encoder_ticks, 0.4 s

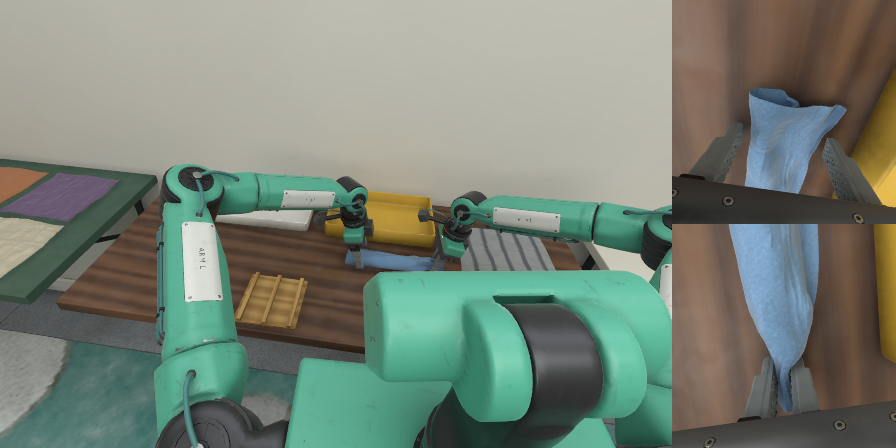R joints 110 29 -121 90 -64 61 -40, 643 -123 15, 0 21 -98, 100 -1 0, 12. L joints 108 25 -118 87 -67 60 -43, 661 81 26, 7 -21 -97, 99 -9 9, 76. Torso joints 472. Base. Camera -68 114 698, 78 5 -62, 9 -100 4
3295,2383,672,3067,1324,2737,1589,12,3280,2336,710,3039,1282,2727,1564,76,472,0,0,2048

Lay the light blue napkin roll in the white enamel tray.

3293,2382,671,3067,1324,2737,1589,11,3270,2329,718,3016,1307,2755,1546,72,472,0,0,2048
